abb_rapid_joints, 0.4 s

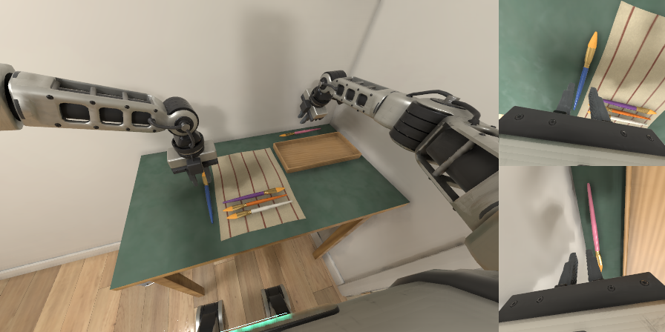R joints 76 36 -78 41 -100 56 -91, 681 -365 79, 47 4 -88, -88 -9 -47, 17. L joints 103 19 -118 96 -80 65 78, 435 59 80, 0 0 -100, 12 -99 0, 28. Torso joints 398. Base. Head -12 48. Camera 117 -16 470, 65 -14 -74, -21 -98 0
T_ROB_R: MoveAbsJ [76.2,35.7,-78.1,41.5,-100.1,56.2,-90.8], vmax, fine, tool0;
T_ROB_R: g_MoveTo 17.2;
T_ROB_L: MoveAbsJ [102.8,18.9,-118.3,95.8,-79.6,65.3,78.3], vmax, fine, tool0;
T_ROB_L: g_MoveTo 27.6;
Set_torso [398.5];
Set_base [0.0,0.0,0.0];
Set_head [-11.9,48.1];

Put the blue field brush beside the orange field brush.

T_ROB_R: MoveAbsJ [76.2,35.8,-78.2,41.9,-100.3,56.1,-90.3], vmax, fine, tool0;
T_ROB_L: MoveAbsJ [99.8,17.5,-119.8,95.3,-82.4,62.7,80.0], vmax, fine, tool0;
